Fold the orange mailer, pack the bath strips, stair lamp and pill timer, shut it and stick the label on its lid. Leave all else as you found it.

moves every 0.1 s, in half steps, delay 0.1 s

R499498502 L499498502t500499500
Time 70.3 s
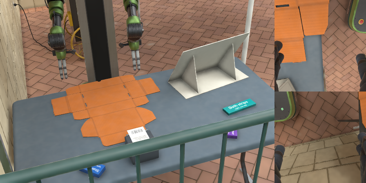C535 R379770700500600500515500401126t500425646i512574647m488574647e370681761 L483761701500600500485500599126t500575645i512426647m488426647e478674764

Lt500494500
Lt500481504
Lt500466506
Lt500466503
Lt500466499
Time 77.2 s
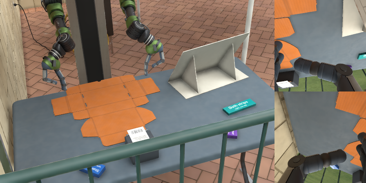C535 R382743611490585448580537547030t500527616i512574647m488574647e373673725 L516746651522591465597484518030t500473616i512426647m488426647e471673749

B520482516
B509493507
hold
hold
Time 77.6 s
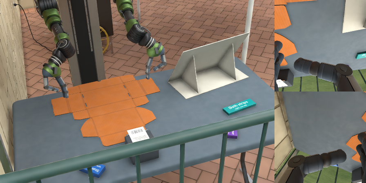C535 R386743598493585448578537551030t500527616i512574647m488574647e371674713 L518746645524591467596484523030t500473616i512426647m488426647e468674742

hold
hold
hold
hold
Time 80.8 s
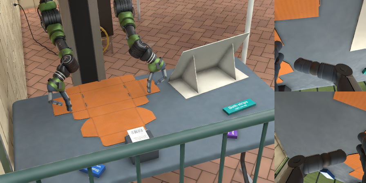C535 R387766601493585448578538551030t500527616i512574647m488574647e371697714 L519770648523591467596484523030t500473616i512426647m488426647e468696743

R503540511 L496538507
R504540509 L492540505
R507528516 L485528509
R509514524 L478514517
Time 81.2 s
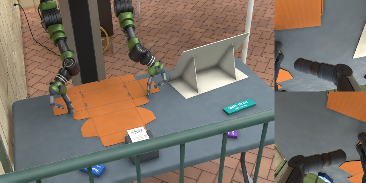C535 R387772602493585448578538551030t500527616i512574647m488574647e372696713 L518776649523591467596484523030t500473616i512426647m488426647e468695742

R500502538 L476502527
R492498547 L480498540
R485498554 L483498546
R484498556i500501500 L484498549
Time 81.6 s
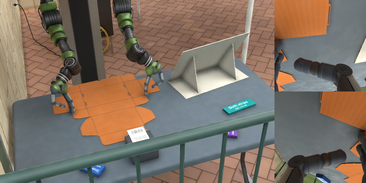C535 R387773608493585448578538551030t500527616i512573647m488574647e370699718 L514777653523591467596484523030t500473616i512426647m488426647e466698746

R482498555i500502499 L484500549
R482500555 L484500549
R482500555 L484500549
R482500555i500501500 L485498552
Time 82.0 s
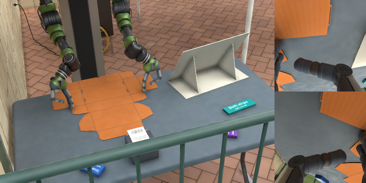C535 R385773617493585448578537551030t500527616i512574646m488574647e366704728 L512777661523591467596484523030t500473616i512426647m488426647e464703755

R482498555 L485498552i500499500
R483498553i500500501 L485498547
R488500538i500499500 L489500533
R493496519i500498500 L494496517i500501500
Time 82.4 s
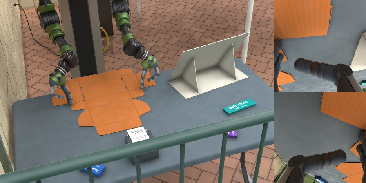C535 R382773626493585448578537551031t500527616i512575647m488574647e362707737 L509777669523591467596484523031t500473616i512425647m488426647e462707765

R492484505 L502484508
R490472496503500499500i500500499 L502470501499502502500
R488480478528500501500i500501500 L472468488502514508500
R486498458555500499500 L434476473503524514500
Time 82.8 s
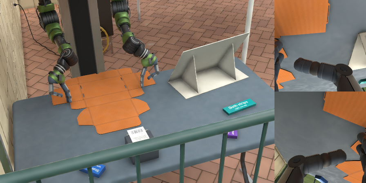C535 R381771627493586449578537551030t500527616i512573647m488574647e360708740 L509775670522591466596485522030t500473616i512427647m488426647e461707768

R485518444575496500500i500501500 L406488458505524515500
R486530442581490498500 L394496451505514515500
R489522460559490499500 L390502450506500513500
R493508481532494498500 L389502452507488511500
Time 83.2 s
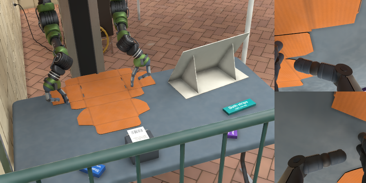C535 R379775619494599487576513564030t500527616i512574647m488574647e366701720 L494773663511594467599492511030t500473616i512427647m488426647e460707766

L385502457507480511500
L386500460504476512500
L386498460501478517500
L393500460501482522500
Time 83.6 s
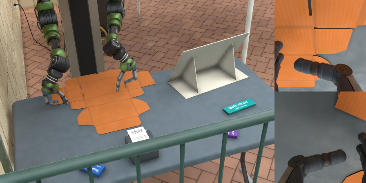C535 R378775618495600495575507566030t500527616i512574647m488574647e367696711 L475773656508595471598498522030t500473616i512427647m488426647e456703754

L425498470501490517500
L460498485
hold
hold
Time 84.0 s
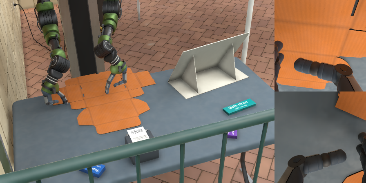C535 R378776618495600495575507566030t500527616i512574647m488574647e367696711 L463774651502596472596506528030t500473616i512427647m488426647e452699746

hold
hold
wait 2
L502500501
hold
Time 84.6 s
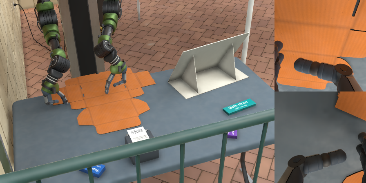C535 R378776618495600495575507566030t500527616i512574647m488574647e367696711 L462774651502596472596506528030t500473616i512427647m488426647e452699746

hold
hold
L503522499
R501500503 L502544497
R503516502 L503556495
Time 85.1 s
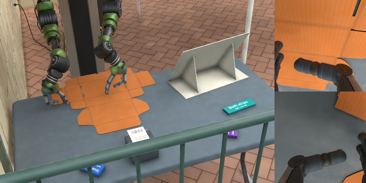C535 R378775618495600495575507566030t500527616i512574647m488574647e367696711 L463776651502596472596506528030t500473616i512427647m488426647e452698745

R509532501 L502550497
R515530502 L501534498
R517518506
R517504506 L500510504
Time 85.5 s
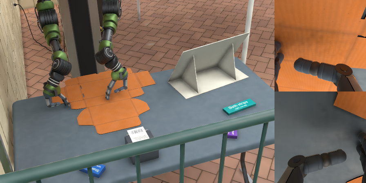C535 R380780618495600495575507566030t500527616i512574647m488574647e368694709 L463783649501596472596507527031t500473616i512424645m488426647e452696741

R515500509498502499500 Li500505503
R507498511491512492500 Li500508504
R500498519481520486500m500505498 Li500510505
R495496523472528480500m500511496 Li500512505
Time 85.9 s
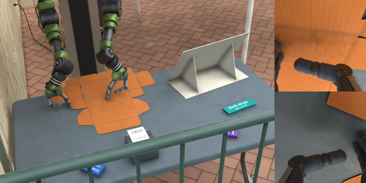C535 R381780620496600493577507563028t500527616i512574647m488569648e369695710 L463783649499596471596509527031t500473616i512424646m488426647e452696741

R492496524469530478500m500515494 Li500513504
R494496525467532477500m500520491 Li500510503
R496498526467532477500m500522489 Li500506501
R498500527467532477500 L501510506501500494500
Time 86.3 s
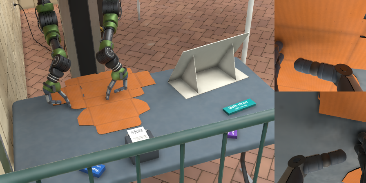C535 R380780623505597475588507548029t500527616i512574647m488571648e364702721 L463782649499596471596509527030t500473616i512427647m488426647e452696741

R499500528467530477500m500520489 Li500504500
R500502526467530477500m500520489
R503500525469528478500m500520489 Li500503501
R508488521479520485500m500517491 Li500503503
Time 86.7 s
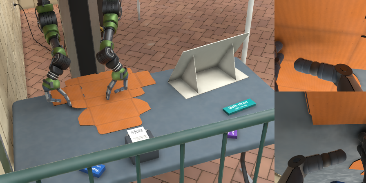C535 R378780626511589456595503530031t500527616i512574647m488575646e360706733 L463783649499596471596510527030t500473616i512427645m488426647e452696741

R513470517m500515493 Li500507504
R524454510507502497500m500512495 Li500508505
R535446508523496500500m500511496 Li500507504
R550450507534494502500m500510495 L499510506i500506503
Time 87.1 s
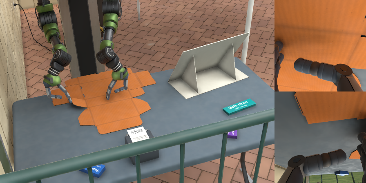C535 R380775628512586451597499523030t500527616i512573647m488575647e359708738 L463782649499596471596510527030t500473616i512427648m488426647e452696741

R560462509537494502500 Li500504502
R565482512533494499500m500502498 Li500503500
R566498515528494496500m500496501 Li500497497
R565510517520494491500m500496501 Li500493495
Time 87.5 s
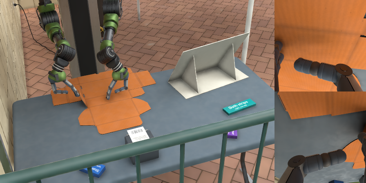C535 R390770630513594469597495526034t500527616i512574647m488581644e363705731 L463783649498596471596510527030t500473616i512426647m488426647e453696741

R563516516514494485500 Li500496496
R560526516507494481500 Li500500499
R556532516506494478500 Li500506503
R544538513505494480500 Li500507504
